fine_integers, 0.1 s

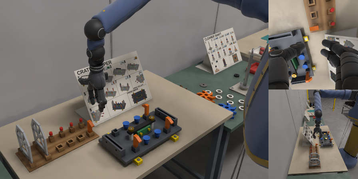R 785 -192 185, 2 -2 -100, 71 -70 2, 46, tips 0 -35 177, 15 34 178, -15 33 178. Base. Camera 273 826 919, 27 -82 -50, -95 -32 1
78495,-19184,18458,28805,11990,144,4575,0,-3466,17678,1517,3374,17823,-1517,3345,17830,0,0,0

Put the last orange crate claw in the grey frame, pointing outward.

80795,-17096,14798,28815,12008,225,4599,0,-3445,17676,1517,3390,17821,-1517,3394,17824,7,8,2
